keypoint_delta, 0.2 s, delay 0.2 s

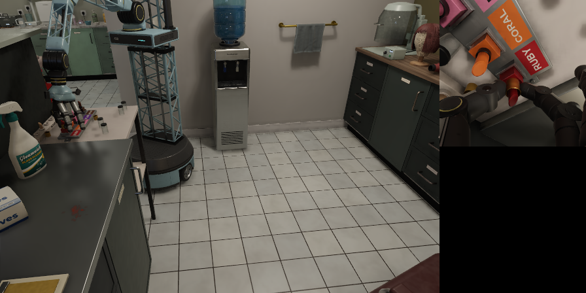R -724 564 1213, -5 97 -23, 85 -8 -52, 14, tips 0 -20 174, 30 94 177, 0 18 176, -30 95 176. Base. Camera 1486, -1 50 87, 100 2 0

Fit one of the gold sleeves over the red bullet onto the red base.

R500500499496500505504500500t500498500i500499500m500502500r500500500
